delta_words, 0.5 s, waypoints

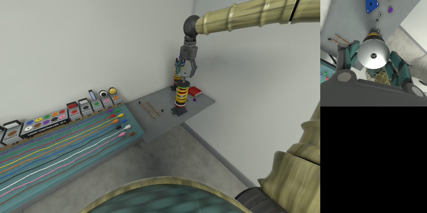R 156 289 638, 1 100 1, 83 0 -56, 80. Base. Camera 1342, 0 67 74, 100 0 0

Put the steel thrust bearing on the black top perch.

R down 40 close 13 B500500500
